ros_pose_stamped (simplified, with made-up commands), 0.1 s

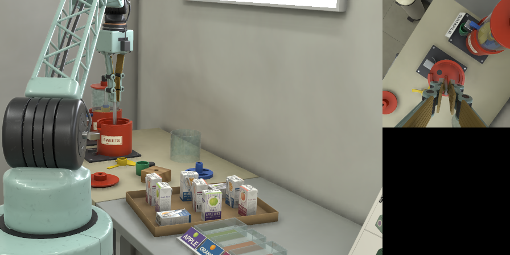R 965 446 223, 0 0 -100, 99 -15 0, 13. Base. Camera -869 -736 625, 88 41 -23, 43 -90 3
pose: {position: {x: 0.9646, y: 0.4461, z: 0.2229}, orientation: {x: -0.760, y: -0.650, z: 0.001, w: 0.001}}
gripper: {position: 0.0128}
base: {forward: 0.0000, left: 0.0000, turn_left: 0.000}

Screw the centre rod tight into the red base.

pose: {position: {x: 0.9643, y: 0.4451, z: 0.2229}, orientation: {x: -0.867, y: -0.499, z: 0.000, w: 0.001}}
gripper: {position: 0.0000}
base: {forward: -0.0001, left: 0.0000, turn_left: 0.000}
